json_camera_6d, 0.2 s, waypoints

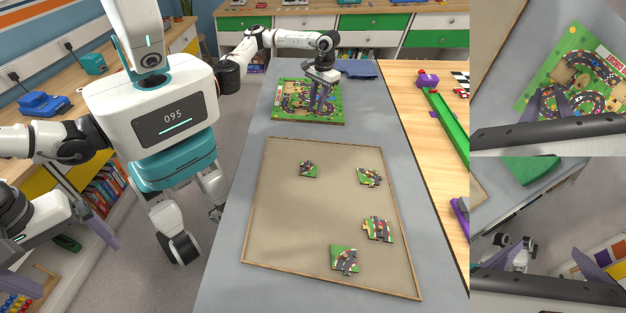R -298 205 440, 8 70 71, -80 47 -37, 128. L 339 -210 978, 8 70 71, -51 -58 63, 32. Base. Camera 628, -8 -70 -71
{"right": {"position": [-0.298, 0.205, 0.440], "rotation": [0.594, 0.539, -0.597, -0.800, 0.470, -0.372], "gripper": 0.128}, "left": {"position": [0.339, -0.210, 0.978], "rotation": [-0.854, 0.415, -0.314, -0.514, -0.579, 0.632], "gripper": 0.032}, "base": [0.000, 0.000, 0.000]}

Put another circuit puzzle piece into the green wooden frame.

{"right": {"position": [-0.298, 0.205, 0.441], "rotation": [0.594, 0.540, -0.597, -0.800, 0.471, -0.371], "gripper": 0.128}, "left": {"position": [0.335, -0.190, 0.945], "rotation": [-0.768, 0.500, -0.401, -0.635, -0.517, 0.574], "gripper": 0.032}, "base": [0.000, 0.000, 0.000]}
